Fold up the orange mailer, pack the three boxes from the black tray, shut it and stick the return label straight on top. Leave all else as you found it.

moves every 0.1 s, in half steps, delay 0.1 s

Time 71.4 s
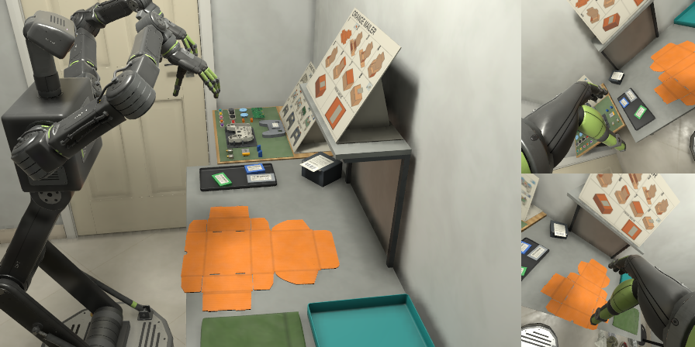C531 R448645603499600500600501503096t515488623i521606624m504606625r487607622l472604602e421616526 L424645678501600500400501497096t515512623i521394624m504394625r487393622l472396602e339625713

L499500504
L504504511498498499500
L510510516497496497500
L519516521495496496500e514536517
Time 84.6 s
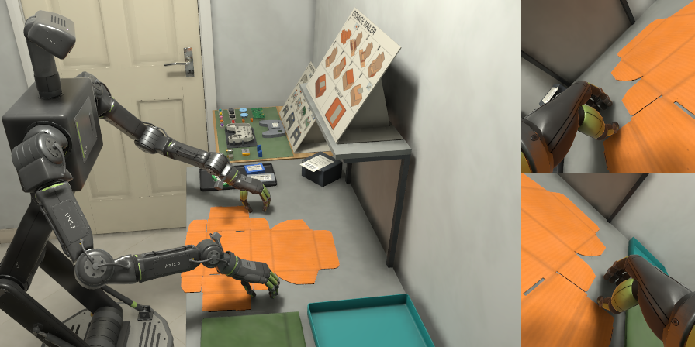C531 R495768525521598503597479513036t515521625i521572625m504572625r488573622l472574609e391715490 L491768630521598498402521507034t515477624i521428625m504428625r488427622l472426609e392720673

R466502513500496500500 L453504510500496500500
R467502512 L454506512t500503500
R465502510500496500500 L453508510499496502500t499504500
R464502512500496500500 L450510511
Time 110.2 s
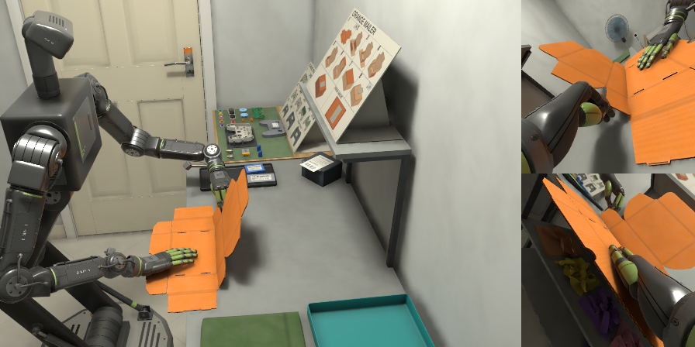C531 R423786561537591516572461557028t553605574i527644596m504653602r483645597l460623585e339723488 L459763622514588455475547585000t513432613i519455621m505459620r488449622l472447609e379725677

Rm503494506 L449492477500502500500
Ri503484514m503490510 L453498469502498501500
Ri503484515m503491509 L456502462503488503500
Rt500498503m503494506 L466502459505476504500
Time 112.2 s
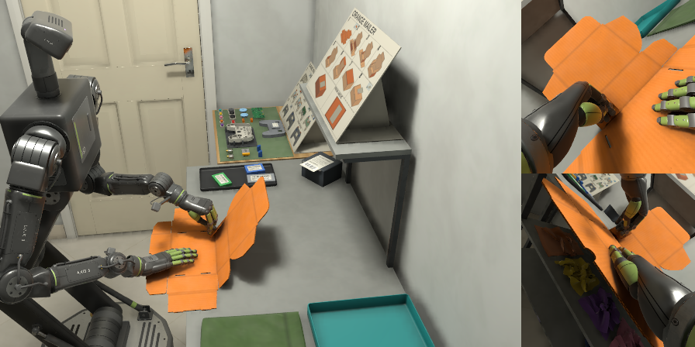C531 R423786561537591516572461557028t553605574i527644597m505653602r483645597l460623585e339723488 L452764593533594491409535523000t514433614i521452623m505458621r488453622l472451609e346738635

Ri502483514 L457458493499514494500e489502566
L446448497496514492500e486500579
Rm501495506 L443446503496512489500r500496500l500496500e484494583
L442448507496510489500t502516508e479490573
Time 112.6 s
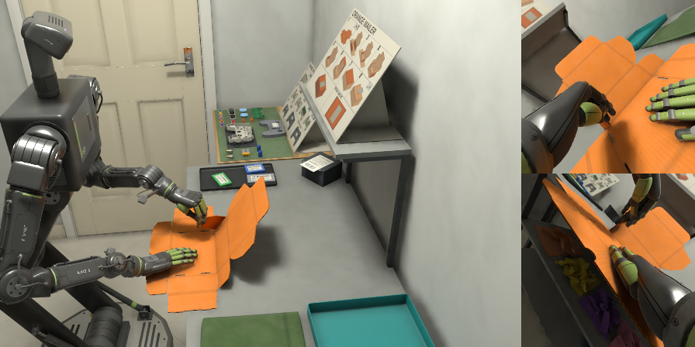C531 R423786561537591516572461557028t552605574i527643596m505653602r483645597l460623585e339723488 L443755592538592487414540530000t514433614i521452623m505458621r488453622l472451609e343738646

Ri502482515m501495506 L444448511496508489500i499499501e464486553
Ri503483515 L441454519495504488500t502514507e438482537
L439464527493498486500t502513507i499500500m500494503e416474527
Rm501495505 L436472533495494488500e401464522
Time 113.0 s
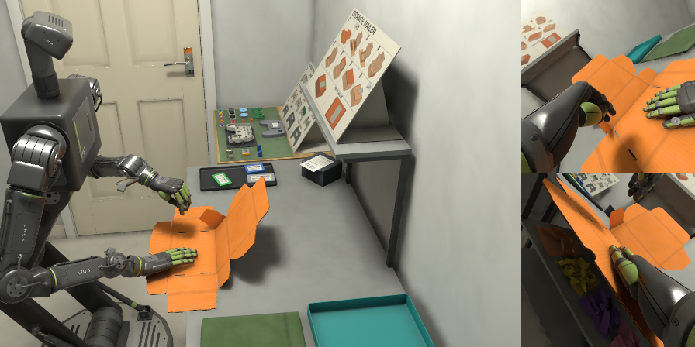C531 R423786561537591516572461557028t552605574i527643596m504653602r483645597l460623585e339723488 L429744595546587482419550532000t514433613i521452624m505459621r488449622l472447609e334735658

Ri502482516 L438478534495494488500t502512506i499501499
L461488522496496492500t502510506i499501499m500495503
Lt502509505i499502499
Ri503482516 Lt502508505
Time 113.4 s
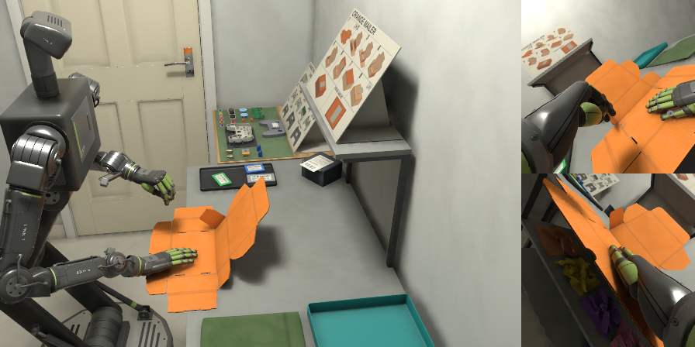C531 R423786561537591516572461557028t552605574i526643597m504653602r483645597l460623585e339723488 L418740601553582481422557528000t514433613i521454622m505459620r488449622l472447610e315727662

Lt502507504i499502499m500496502
L503500500t502506504i499503499
hold
L502500501t503505503i499504498
L503500503t503504503m500497502
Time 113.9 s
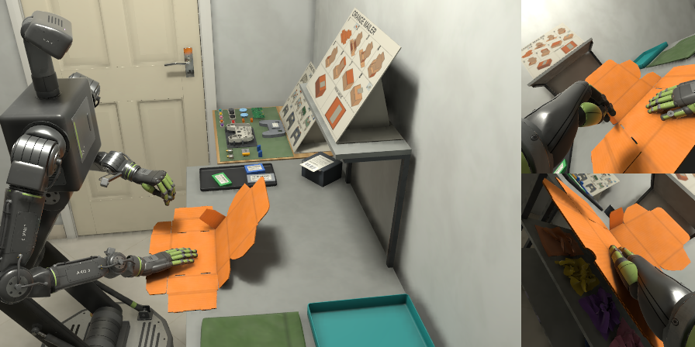C531 R423786561537591516572461557028t552605574i527644597m504653602r483645597l460623585e339723488 L419740600553583481422556528000t514433613i521453623m505459620r488449622l472447610e315727662

Rm501496505 Lt503503502i499505498
Lt503502502i499505498
Lt503501501
Rm501497503 Lt503500500i498506496m500498501
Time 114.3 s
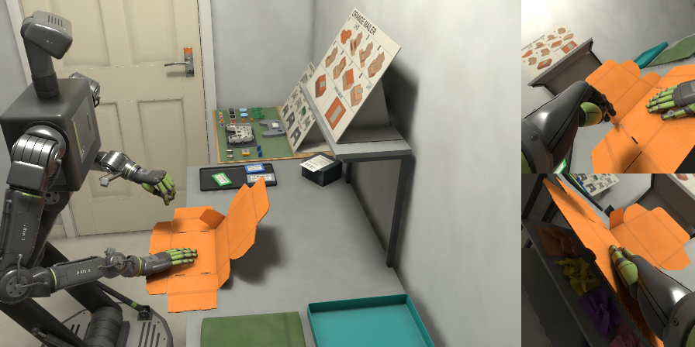C531 R423786561537591516572461557028t552605574i527644597m504653602r483645597l460623585e339723488 L419740601553583481422556528000t514432613i522454623m505458620r488449622l472447610e315727662

R495516493 Li498506497
R495490493 Lt503498499i498507497m500499501
R504458495487494513500m501496504 Lt504498499i499507497
R517428496485484519500t503500499m500499500 Lt504497498i499508496
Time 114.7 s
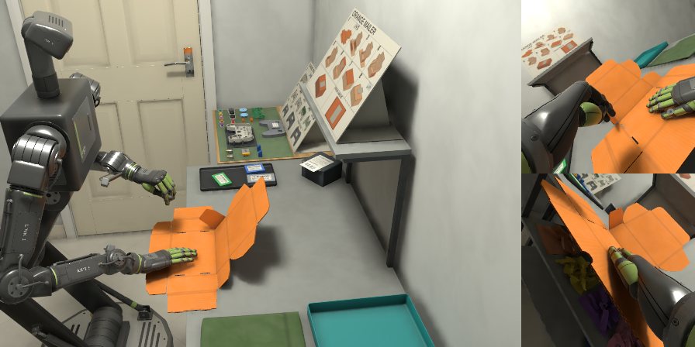C531 R422783560535593513573464558026t551604577i528638603m505651605r483645597l460623585e341722486 L419740601553583481422556528000t513432613i520454622m505459620r488449622l472447610e315727662

R525414492482476524500t504500498i500490507m499502497 Lt505496497i499509495
R528408492482474524500t504500497i498507495m499504496 Lt505495497
R529404496484474526500i497513489 Lm500499501
R528404497487474525500t501500499i498514489
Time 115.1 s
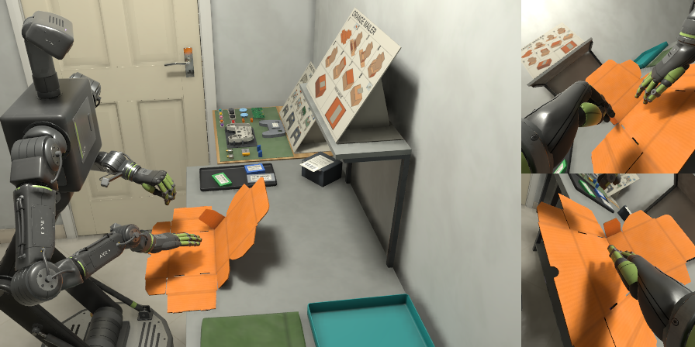C531 R427765559518598506566483573023t555604575i528630610m504653602r483645597l460623585e365708472 L419740600553583481422556528000t512432613i519456621m505459620r488449622l472447610e315727662

R530402499488474524500i499509492 L500500503t506496498
R531400500488474524500i500506494
R524418502490478518500
R513458503496488507500i500502497
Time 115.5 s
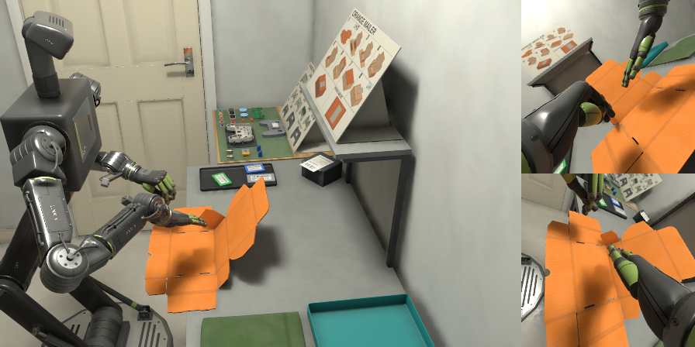C531 R432744557500600498552502586029t556604574i527642598m504654602r483645597l460623585e385695469 L419740601553583481422556528000t512432613i519456621m505459620r488449622l472447610e315727662

R505488504
R502496504
R502496504500500500500
R502498501
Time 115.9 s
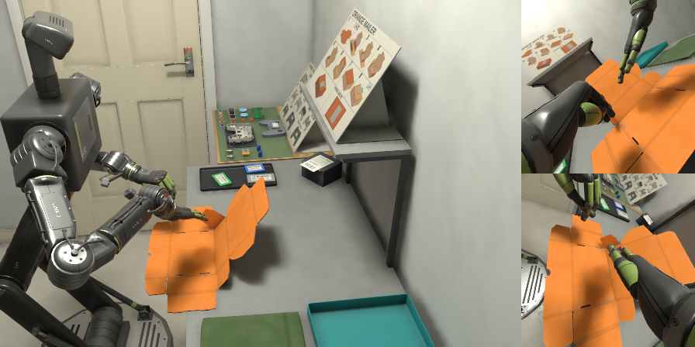C531 R433741558498600497549503587030t556604574i527644597m504654602r483645597l460623585e389693470 L419740601553583481422556528000t512432613i519456621m505459620r488449622l472447610e315727662

hold
Rt503499500i500499501
Rt522482508i498497504m500497502r500499501
Rt530450524i496492507m500490505r501496503l501500500
Rt512417537i495489508m500485505r503493505l504501499
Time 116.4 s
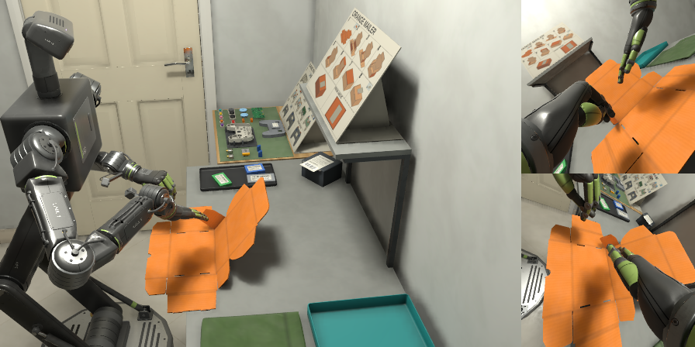C531 R433741558498600497549504587032t562601575i526643598m504653603r483645598l460623585e389693470 L419740601553583481422556528000t512432613i519456621m505459620r488449622l472447610e315727662

Rt470399534i496492505m500486503r504489505l507502498
Rt437408512i498494503m500488501r504493502l508502498
Rt443444497m500492500l505501499
Rt467470489r501497501
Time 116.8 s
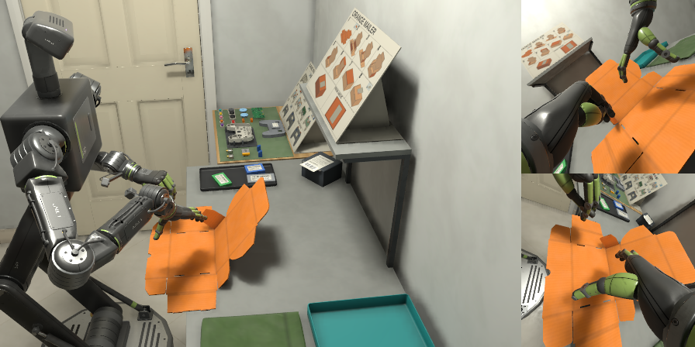C531 R433741558498600497549503587096t551493618i521632606m504635608r487633604l467625583e389693470 L419740601553583481422556528000t512432613i519456621m505459620r488449622l472447610e315727662

Rt487488492
Rr500498501
Rt497498497
B497495503
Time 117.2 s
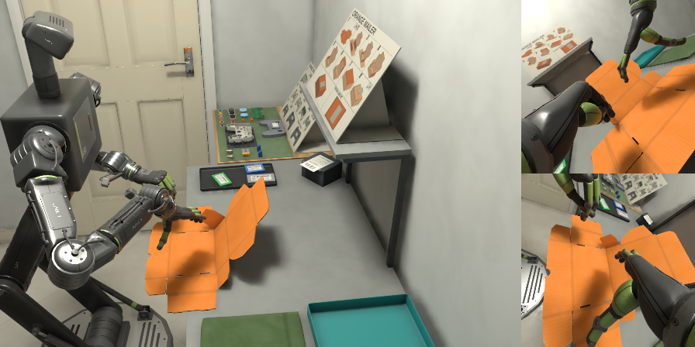C531 R433741558498600497549504587096t516464607i521630607m504630608r488631604l469625583e389693470 L419740601553583481422556528000t512432613i519456621m505459620r488449622l472447610e315727662

B489485511
B480473519
B474462525
B471457529
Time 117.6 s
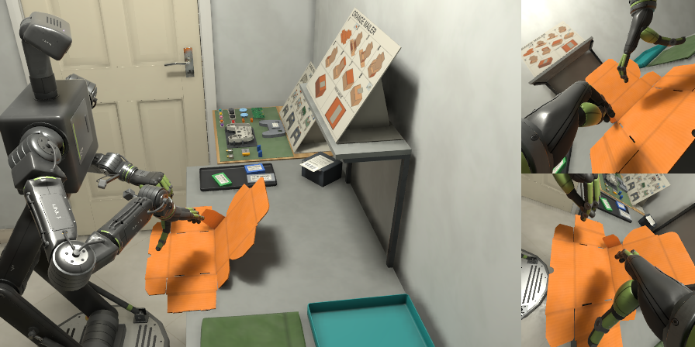C531 R431741556497600497546504589096t515463607i521630607m504630608r488631604l469625583e388693465 L415740598553583482421556525000t512432613i519456621m505459620r488449622l472447610e308727655

B471458528
B475464524
B482475518
B491488509
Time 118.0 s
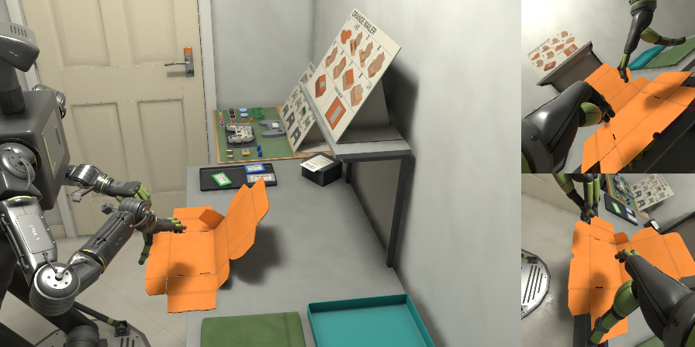C531 R420741542498600498538503592096t515463606i521630607m504630608r488631604l469625583e387693450 L401740583555583488420556519000t512432613i519456621m505459620r488449622l472447610e291727633

hold
hold
hold
hold
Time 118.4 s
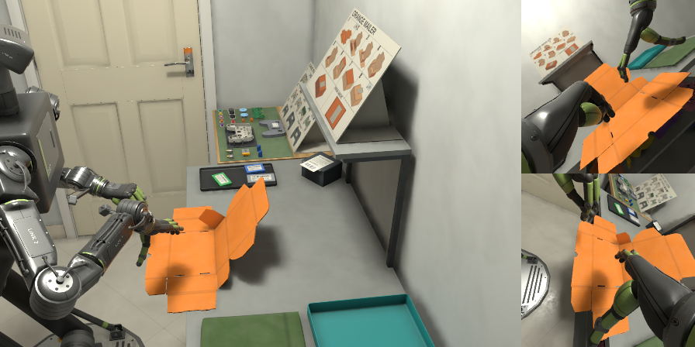C531 R419741542498600497537504593096t515463606i521630607m504630608r488631604l469625583e387693449 L400740583555583488419556517000t512432613i519456621m505459620r488449622l472447610e288727630

hold
hold
hold
hold
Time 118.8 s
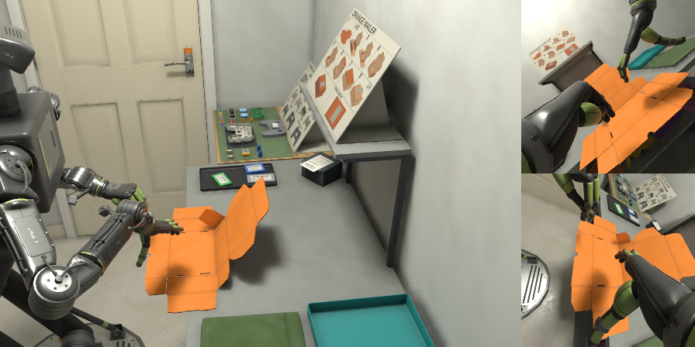C531 R419741541498600497537503593096t515463606i521630607m504630608r488631604l469625583e387693448 L400740582555583488419556517000t512432613i519456621m505459620r488449622l472447610e288727629

R522508521500486500500 L489518514498510496500
R543520536503470500500 L477534525496520492500t505500501i500505498m500496502r500499500l500499500
R551522542503466500500 L475540531493522489500t502521508i501491502m499485504r499489500l500494500
R551522542503466500500 L475540531493522489500t501528511i501489504m499488504r500493500l500495500
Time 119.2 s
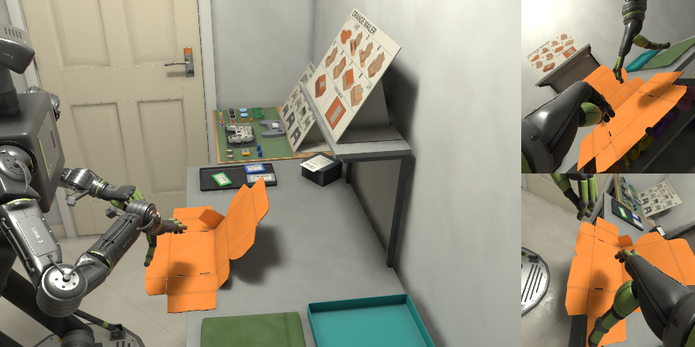C531 R424744544498600498526503596096t515463606i521630607m504630608r488631604l469625583e391695452 L397744584556581483422559523000t512432613i519456621m505459620r488449622l472447609e286723637

R549524541503466500500 L472540528495522491500t501539512i501477504m498473507r500484500l499485500
R549528538501466498500 L472540528495522491500t499534513i501486504m499484507r500498500l500495500
R541548531501470498500 L474540528495522491500t500544513i501476504m497470508r500491500l500492500
R532570524503478497500 L473542527495522491500t500532513i501484505m498478509r500502500l501501500
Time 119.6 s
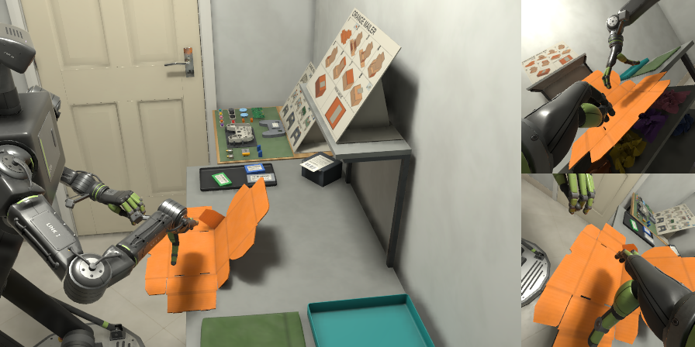C531 R435749554499600499501501600096t515463606i521630607m504630608r488631604l469625583e400698465 L392753590559575470432566533000t514433611i521454620m505460616r488436622l472435610e283716649

R515588513501488498500 L471550523495522488500t498544514i502473505m497468510r500490500l501490500
R503590503 L468560517493522486500t500531514i500483506m499478510r500502500l501500500
R498564499 L468574507492518488500t498544514i501473506m498471511r500490500l500490500
R498534499 L475586495492512488500t499554515i501461506m498458512r500485500l500481499
